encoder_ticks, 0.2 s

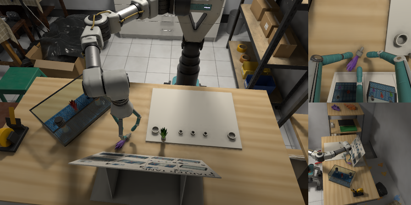R joints 102 41 -91 64 -91 91 141, 704 -272 61, 4 -2 -100, 48 88 0, 40, tips 0 -26 199, 23 13 199, -23 13 199. Torso joints 238. Base. Camera 1099 -83 795, -61 -10 -79, -14 99 -2
3204,2519,1017,2779,1016,3079,3656,40,0,-26,199,23,13,199,-23,13,199,238,0,0,2048

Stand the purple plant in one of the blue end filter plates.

3201,2521,1017,2783,1015,3074,3658,40,0,-26,199,24,14,199,-23,13,199,238,0,0,2048
